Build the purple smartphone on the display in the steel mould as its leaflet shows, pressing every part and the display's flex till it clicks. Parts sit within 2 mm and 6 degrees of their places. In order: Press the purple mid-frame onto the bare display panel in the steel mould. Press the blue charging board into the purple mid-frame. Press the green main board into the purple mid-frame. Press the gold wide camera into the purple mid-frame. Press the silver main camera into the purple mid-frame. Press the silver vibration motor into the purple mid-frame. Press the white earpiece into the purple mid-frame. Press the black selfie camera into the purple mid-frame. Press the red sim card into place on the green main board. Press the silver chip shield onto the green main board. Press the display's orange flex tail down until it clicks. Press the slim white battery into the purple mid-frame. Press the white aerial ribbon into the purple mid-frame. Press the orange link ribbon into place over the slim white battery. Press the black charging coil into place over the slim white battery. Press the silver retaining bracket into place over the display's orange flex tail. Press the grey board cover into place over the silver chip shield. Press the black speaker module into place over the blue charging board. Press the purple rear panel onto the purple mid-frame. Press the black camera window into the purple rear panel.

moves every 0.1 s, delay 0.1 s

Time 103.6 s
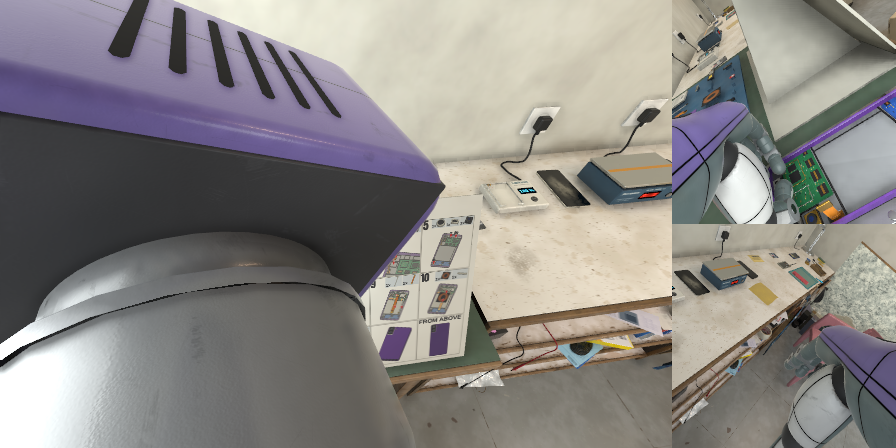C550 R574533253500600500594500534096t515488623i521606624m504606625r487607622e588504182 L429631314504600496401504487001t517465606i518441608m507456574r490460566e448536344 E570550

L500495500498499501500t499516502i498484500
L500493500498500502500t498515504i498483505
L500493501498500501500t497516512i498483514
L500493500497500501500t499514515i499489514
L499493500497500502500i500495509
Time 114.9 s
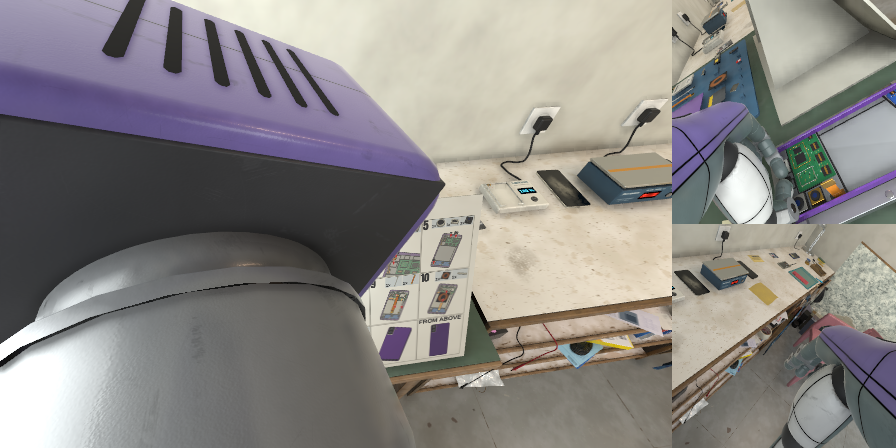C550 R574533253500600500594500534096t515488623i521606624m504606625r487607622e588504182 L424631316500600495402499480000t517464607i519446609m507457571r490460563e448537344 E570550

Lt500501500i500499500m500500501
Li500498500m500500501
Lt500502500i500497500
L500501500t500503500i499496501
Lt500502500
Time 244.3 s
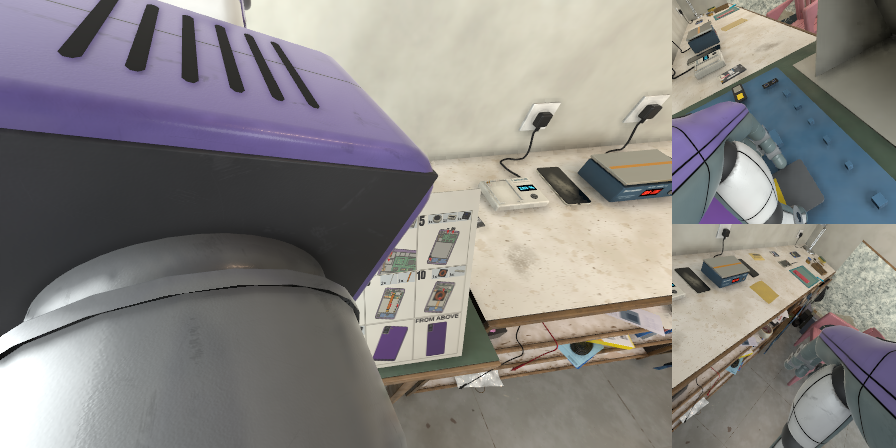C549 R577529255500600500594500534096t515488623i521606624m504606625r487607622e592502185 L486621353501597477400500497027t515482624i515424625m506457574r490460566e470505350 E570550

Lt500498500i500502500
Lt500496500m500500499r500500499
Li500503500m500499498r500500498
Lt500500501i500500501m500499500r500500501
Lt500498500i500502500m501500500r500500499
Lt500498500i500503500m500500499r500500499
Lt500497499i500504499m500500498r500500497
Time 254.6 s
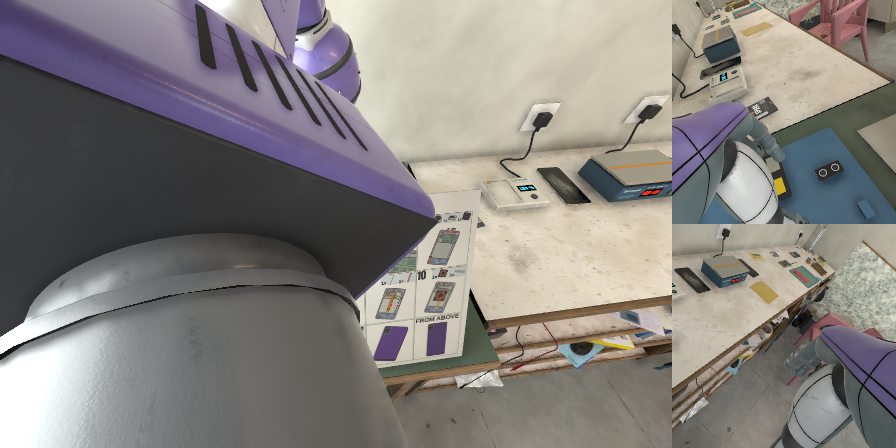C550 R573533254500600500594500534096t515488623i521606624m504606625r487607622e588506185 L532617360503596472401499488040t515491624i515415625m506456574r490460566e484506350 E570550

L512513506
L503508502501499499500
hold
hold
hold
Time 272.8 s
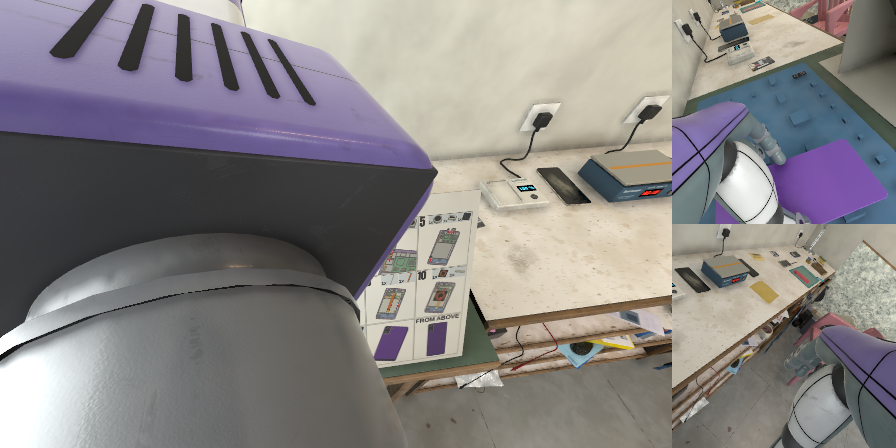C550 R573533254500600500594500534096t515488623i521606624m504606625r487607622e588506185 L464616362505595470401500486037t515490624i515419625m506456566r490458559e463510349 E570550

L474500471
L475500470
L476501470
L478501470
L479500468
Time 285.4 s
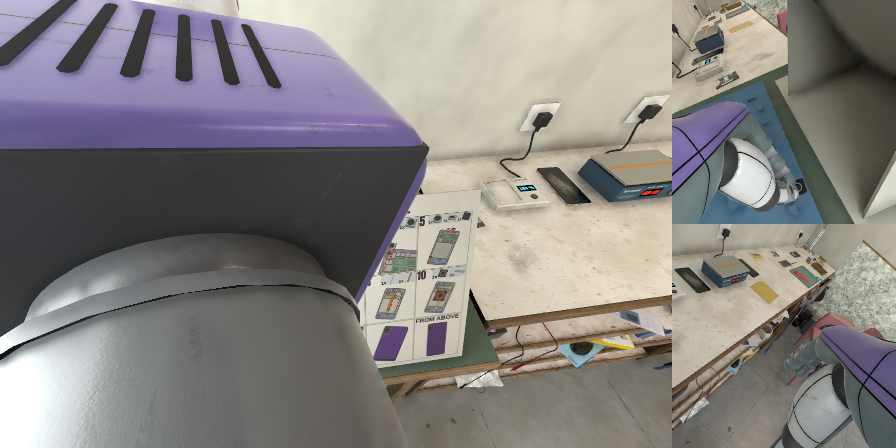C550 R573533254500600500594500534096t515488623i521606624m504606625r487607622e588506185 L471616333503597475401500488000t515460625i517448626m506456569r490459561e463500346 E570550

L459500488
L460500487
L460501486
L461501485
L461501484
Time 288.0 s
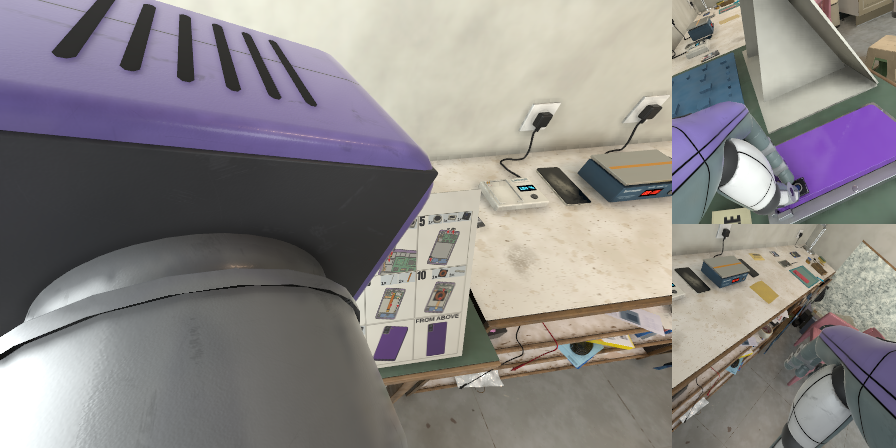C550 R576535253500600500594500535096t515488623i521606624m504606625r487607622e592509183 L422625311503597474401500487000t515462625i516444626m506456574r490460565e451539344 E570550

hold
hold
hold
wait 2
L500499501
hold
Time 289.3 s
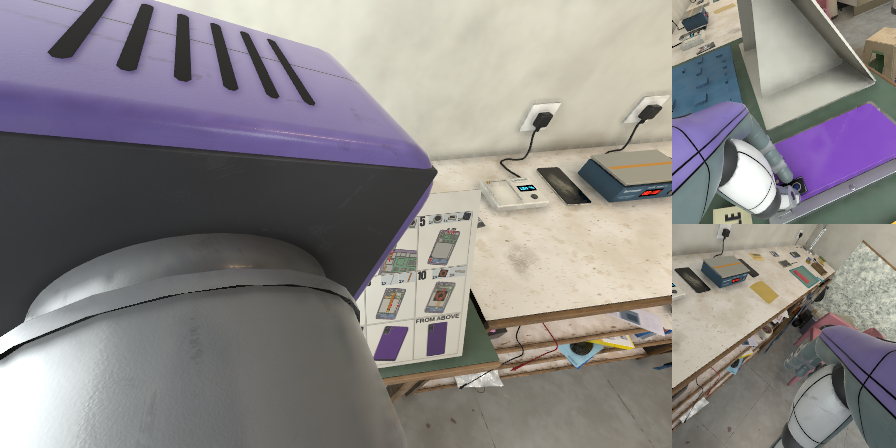C550 R573533254500600500594500534096t515488623i521606624m504606625r487607622e588506185 L418621313496596474401493488000t515465625i516442626m506456574r490460566e450532347 E570550

L496502496499499507500
hold
L500502500
L501502500
L501501500
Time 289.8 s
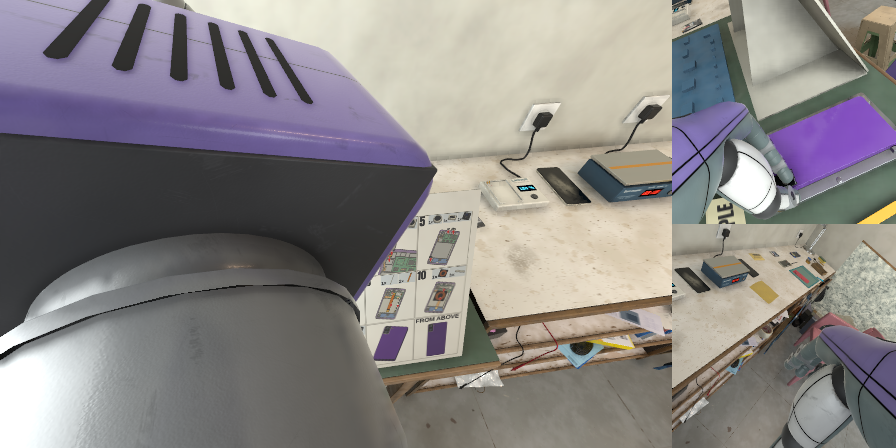C550 R573533254500600500594500534096t515488623i521606624m504606625r487607622e588506185 L416621311486595472402482487000t515465625i516442626m506456574r490460566e451529348 E570550

hold
Li500498500
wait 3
L501500500i499498501
hold
Li499498501
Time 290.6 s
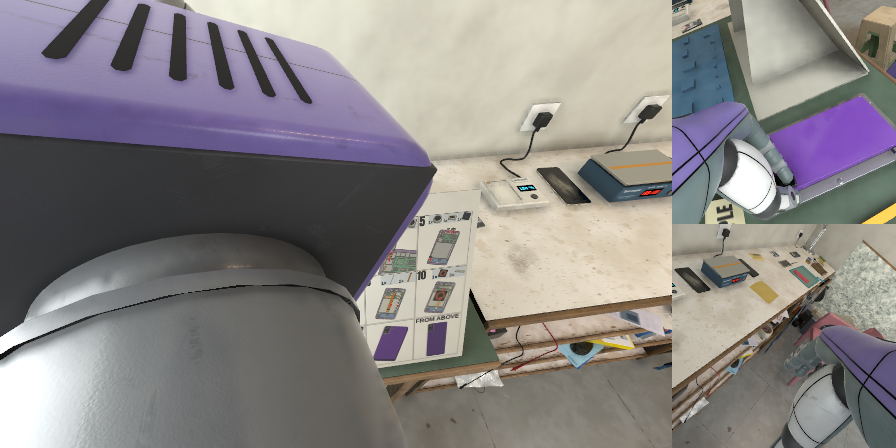C550 R573533254500600500594500534096t515488623i521606624m504606625r487607622e588506185 L416621311487595472402482487000t515465625i516442625m506456574r490460566e451529348 E570550

hold
hold
L500501500
L500502500i499498500
hold
hold
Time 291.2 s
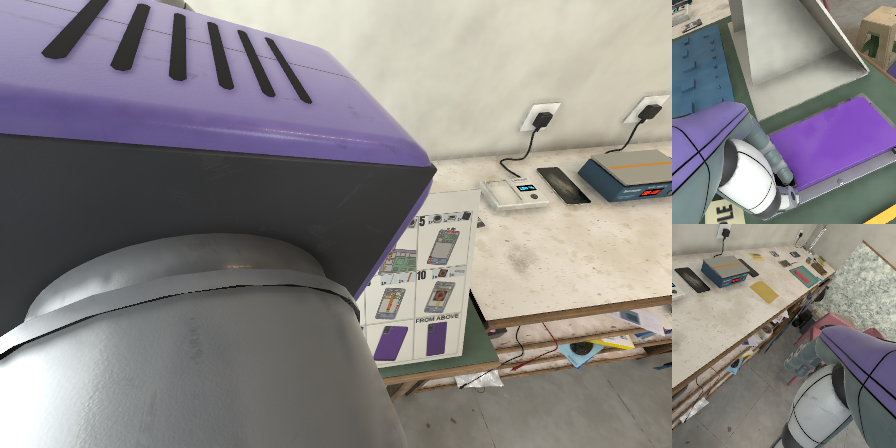C550 R576535253500600500594500535096t515488623i521606624m504606625r487607622e592509183 L420624308487595472402483487000t515465625i516442625m506456574r490460566e454532345 E570550

Li499497500
hold
L500500500
L500494500
L500488500t500503500i499494501
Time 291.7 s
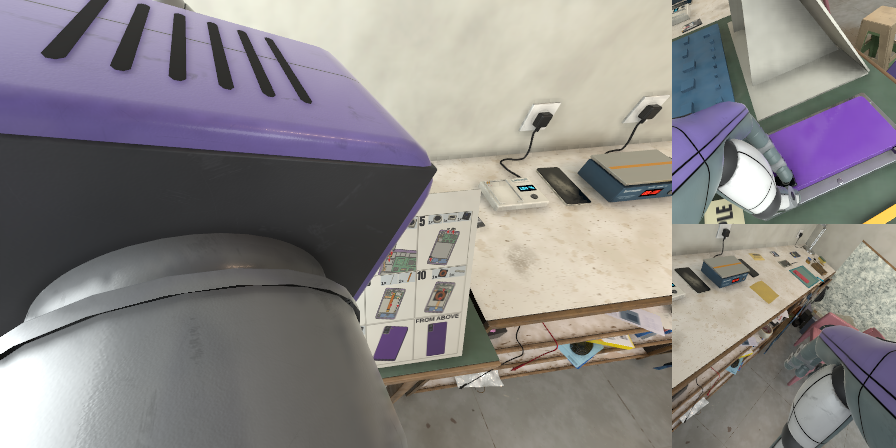C550 R573533254500600500594500534096t515488623i521606624m504606625r487607622e588506185 L416621311487595472402483487001t515465625i516441625m506456574r490460566e451529348 E570550

L500480499t500509500i499491500
L499474498t500514500i499487500
L498472496t500517500i500485500
L497473495t500514500i500488500e506492502
L496474493e506497502
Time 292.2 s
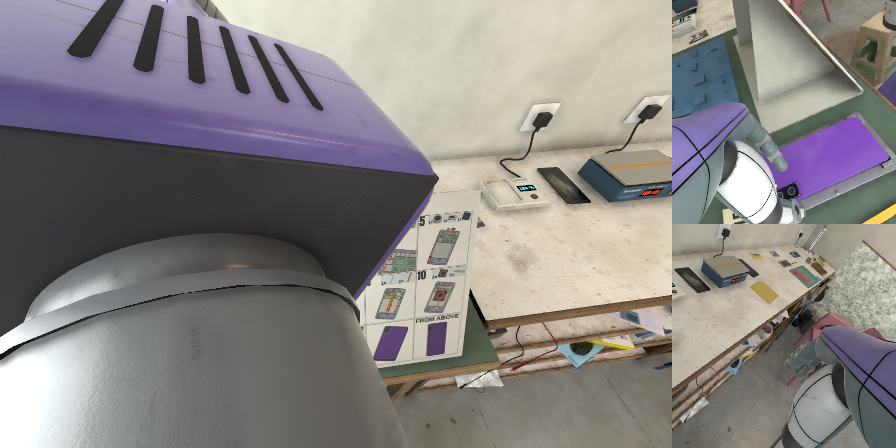C550 R576535253500600500594500535096t515488623i521606624m504606625r487607622e592509183 L419611307487595473402482487024t515480625i515425626m506456574r490460566e456525346 E570550

L494475490e503501501
L494477488e501503501
L494479487e499505500
L495485490e498504500
L497491494e499505500
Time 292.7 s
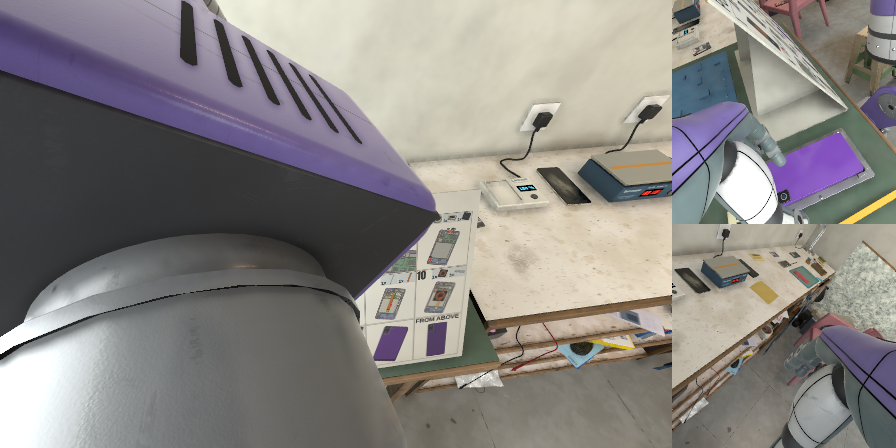C549 R577529255500600500594500534096t515488623i521606624m504606625r487607622e592502185 L417592304486595473402482487032t515486625i515421625m506456574r490460566e459519349 E570550

hold
L500499499
hold
hold
hold
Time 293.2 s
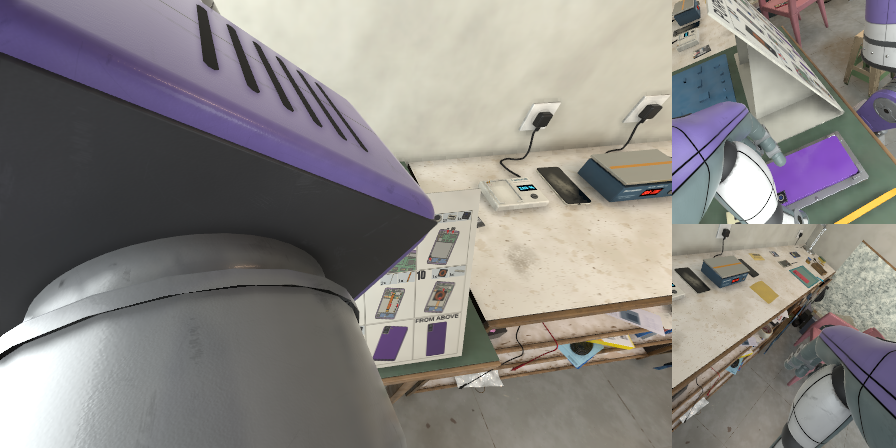C549 R577529255500600500594500534096t515488623i521606624m504606625r487607622e592502185 L417590303487595472402483487032t515486625i515421625m506456574r490460566e458520349 E570550

hold
hold
hold
hold
hold
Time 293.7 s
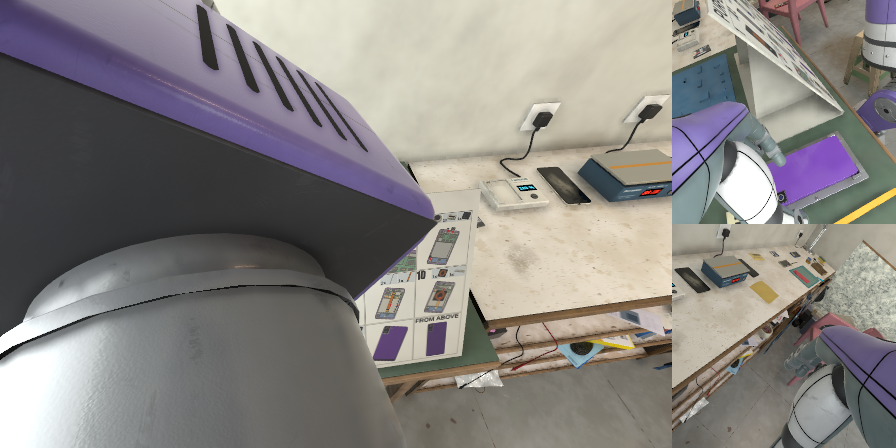C549 R577529255500600500594500534096t515488623i521606624m504606625r487607622e592502185 L416590303487595472402482487032t515486625i515421625m506456574r490460566e458520349 E570550

done
